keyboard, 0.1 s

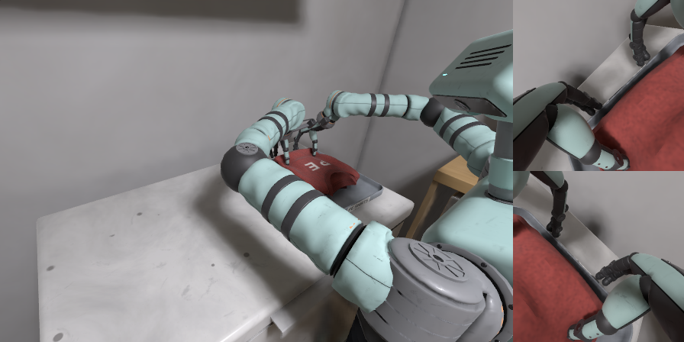R 193 399 821, -5 98 -20, -68 11 72, 68, tips 13 0 105, 17 81 106, 4 81 105. L 99 398 755, 21 98 -3, 46 -12 -88, 67, tips 13 1 105, 18 -79 107, 4 -79 105. Base. Camera 447, 2 51 86, 100 -5 0

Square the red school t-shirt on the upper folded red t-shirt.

R> x4 L> k1 x2 thumb 0 3 -1 index 0 -3 -1
